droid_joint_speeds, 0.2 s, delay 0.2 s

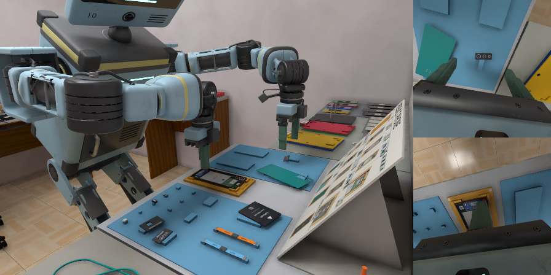R joints 120 11 -95 105 85 -85 95, 421 23 782, 1 1 -100, 1 100 1, 0. L joints 132 36 -106 83 -82 80 -135, 598 230 821, 0 0 -100, 0 100 0, 100. Torso joints 309. Base. Camera 855 -558 1098, -56 77 -31, 82 58 -5

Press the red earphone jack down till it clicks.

[0.00, 0.00, 0.00, 0.00, 0.00, 0.00, 0.00, 1.00, 0.00, 0.00, 0.00, 0.00, 0.00, 0.00, 0.00, 0.10, 0.000, 0.000, 0.000, 0.00]
